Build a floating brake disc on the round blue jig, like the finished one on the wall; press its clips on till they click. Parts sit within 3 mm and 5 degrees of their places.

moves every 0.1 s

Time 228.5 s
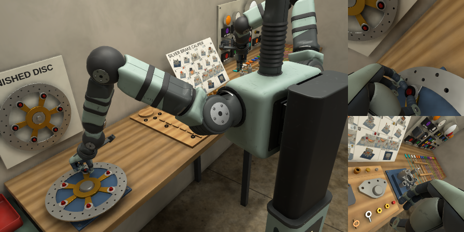C529 R565605556500600500531500595023t513521604i520558605m505557605r491534555e606522505 L399651437500600500592500461006t515473590i515447591m505462553r491464547e450542403

Lt501494497i501507497
Lt500498499i500502499
Lt500501500i500499500
hold
Lt500501500i500499500
Lt500501500i500499500
Lt500504500i500497500
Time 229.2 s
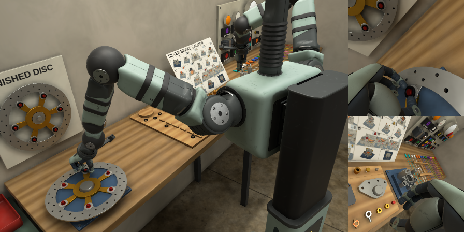C529 R565605556500600500531500595023t513521604i520558605m505557605r491534555e606522505 L399651437500600500592500461009t515475590i515445592m505462553r491464547e450542403

Lt499508501i499493500m500501503r500501502
Lt499507500i499494500m500500505r500502505
Lm500500505r501502506
Li499499500m500500505r501501505
Lm500501504r500500504
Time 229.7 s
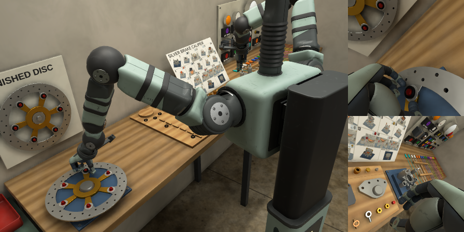C529 R565605556500600500531500595023t513521604i520558605m505557605r491534555e606522505 L399651437500600500592500461019t514482590i514438592m505463558r492466553e450542403

L501497500m500501504
L504491503r500500502
L509486509500502500500
L518489520500505500500
L528494530500508500500
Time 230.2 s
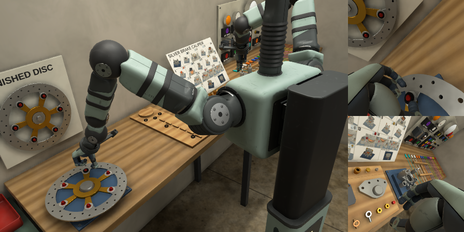C529 R565605556500600500531500595023t513521604i520558605m505557605r491534555e606522505 L403647442500600500590500457019t514482590i514438592m505464562r492466555e452539405

L533498537500509500500
L535499540500510500500
L535499540500510500500
L535499540500510500500
L535500540500510500500e507499529
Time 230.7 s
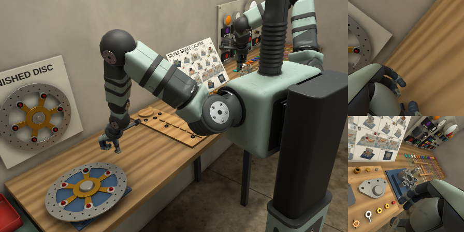C529 R565605556500600500531500595023t513521604i520558605m505557605r491534555e606522505 L422647463500600500581500441019t514482590i514438592m505464562r492466555e456536419

L535500539500510500500
L535499539500510500500
L535499540500510500500
L535500540500510499500
L534500540501510499500
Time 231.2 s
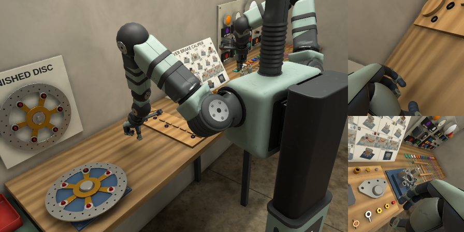C529 R565605556500600500531500595023t513521604i520558605m505557605r491534555e606523505 L442647485500600499568499427019t514482590i514438592m505464562r492466555e464536436

L534499539501509500500
L534499539500509500500
L535500540500510500500
L534500539500510500500
L532501537500509500500
